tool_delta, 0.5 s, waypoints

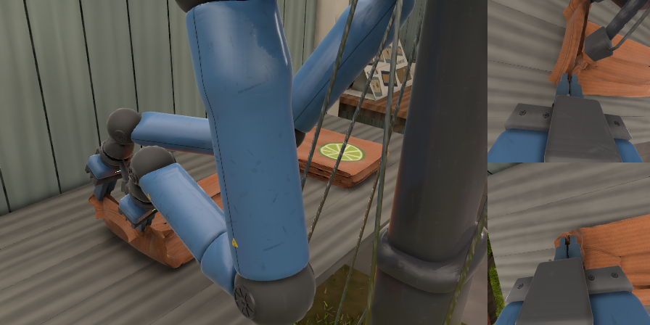R -334 526 951, -41 86 30, 69 8 72, 7. L -209 517 810, -26 81 52, 67 -24 70, 6. Base. Camera 652, 0 42 91, 100 0 0

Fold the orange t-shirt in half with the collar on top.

R524537461507497504499 L518553473493498496499 B500500500
